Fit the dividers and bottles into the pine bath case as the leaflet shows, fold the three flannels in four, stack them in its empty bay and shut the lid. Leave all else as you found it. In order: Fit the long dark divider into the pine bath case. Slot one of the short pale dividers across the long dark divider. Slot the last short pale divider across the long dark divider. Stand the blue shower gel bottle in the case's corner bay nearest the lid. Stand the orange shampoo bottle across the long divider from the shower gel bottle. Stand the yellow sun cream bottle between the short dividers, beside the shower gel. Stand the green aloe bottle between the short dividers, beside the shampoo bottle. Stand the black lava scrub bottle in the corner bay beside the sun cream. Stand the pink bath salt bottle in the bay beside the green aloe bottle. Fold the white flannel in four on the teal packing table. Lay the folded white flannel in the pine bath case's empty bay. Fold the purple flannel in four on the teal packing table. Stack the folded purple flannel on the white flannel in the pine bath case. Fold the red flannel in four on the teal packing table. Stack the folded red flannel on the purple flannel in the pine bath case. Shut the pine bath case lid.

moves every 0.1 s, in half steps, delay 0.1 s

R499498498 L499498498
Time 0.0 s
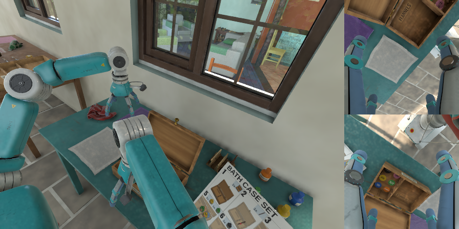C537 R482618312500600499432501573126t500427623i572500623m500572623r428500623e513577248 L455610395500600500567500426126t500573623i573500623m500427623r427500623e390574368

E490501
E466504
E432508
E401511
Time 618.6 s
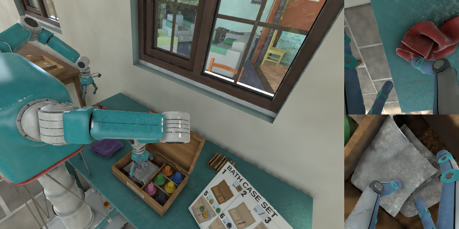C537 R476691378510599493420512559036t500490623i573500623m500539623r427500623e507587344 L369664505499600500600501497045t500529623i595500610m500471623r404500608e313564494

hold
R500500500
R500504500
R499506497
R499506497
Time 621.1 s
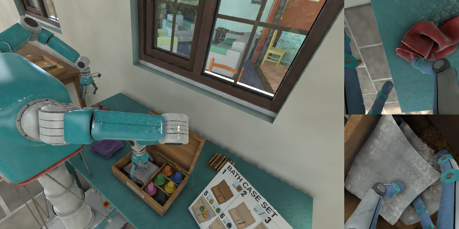C537 R476695378510599492420513559027t500494622i573500623m500534626r427500623e507590345 L368664505499600500600501497045t500529623i595500610m500471623r404500608e313564494

Rm500494501
Rm500493500
Rm500492500
Rm500491500
Rm500491499
R501500496m500490499
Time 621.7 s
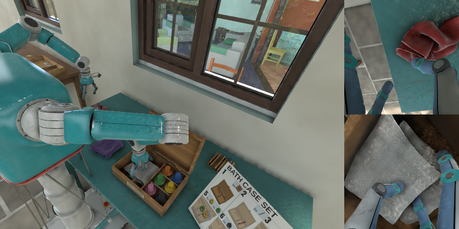C537 R476694378510599493420512559023t500494622i573500623m500531628r427500623e507590345 L368664505499600500600501497045t500529623i595500610m500471623r404500608e313565494

Rm500490498
Rm500490498
Rm500490498
Rm500490498
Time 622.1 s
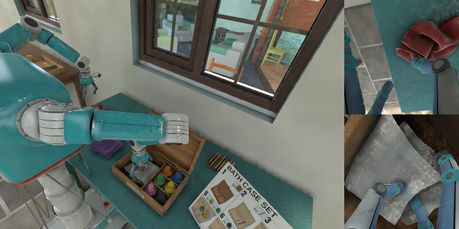C537 R476694378510599492420512559016t500495622i573500623m500523627r427500623e507590345 L369664505499600500600501497045t500529623i595500610m500471623r404500608e313565494

Rm500490498
Rm500490497
Rm500489497
Rm500489496
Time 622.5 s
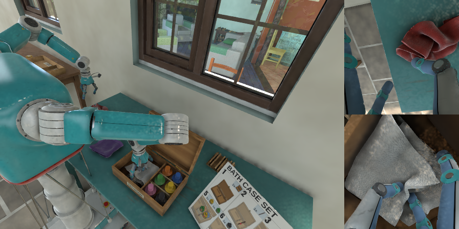C537 R476695378510599492420513559010t500494622i573500623m500518626r427500623e507590345 L369664505499600500600501497045t500529623i595500610m500471623r404500608e313564494

hold
Rm500489496
hold
hold
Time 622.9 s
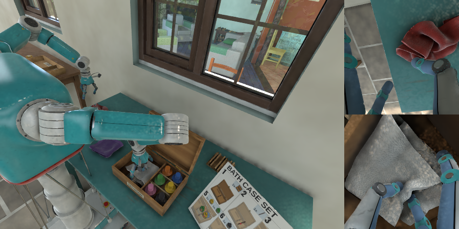C537 R476695378510599492420513559007t500494623i573500623m500514626r427500623e507590345 L369664505499600500600501497045t500529623i595500610m500471623r404500608e313564494

hold
Rm500500499
Rm500506500
hold
Rm500506500
Rm500506499
